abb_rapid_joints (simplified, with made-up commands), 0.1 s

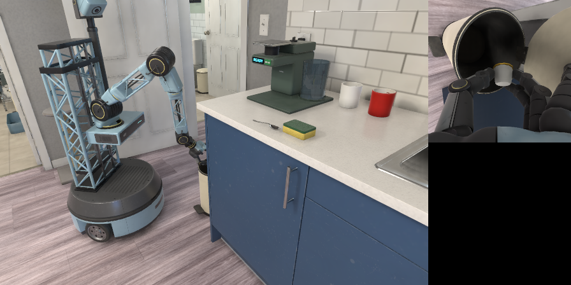R joints 14 51 18 132 -26 -31 -20, 631 129 412, 47 40 -79, 61 50 62, 35, tips 0 -22 177, 30 125 156, 0 36 181, -30 23 176. Torso joints 158. Camera 988 -1391 1319, -18 88 -45, 98 19 -3
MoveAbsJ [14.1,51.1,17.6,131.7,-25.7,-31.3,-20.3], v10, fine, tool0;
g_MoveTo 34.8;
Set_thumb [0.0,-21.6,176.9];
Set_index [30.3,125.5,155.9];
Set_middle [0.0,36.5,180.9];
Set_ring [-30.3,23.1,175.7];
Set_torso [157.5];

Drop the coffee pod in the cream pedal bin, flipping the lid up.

MoveAbsJ [14.1,51.1,17.5,131.8,-25.7,-31.4,-20.4], v10, fine, tool0;
g_MoveTo 19.7;
Set_thumb [0.0,-12.4,174.8];
Set_index [30.3,125.5,156.9];
Set_middle [0.0,28.1,180.2];
Set_ring [-30.3,17.3,173.8];
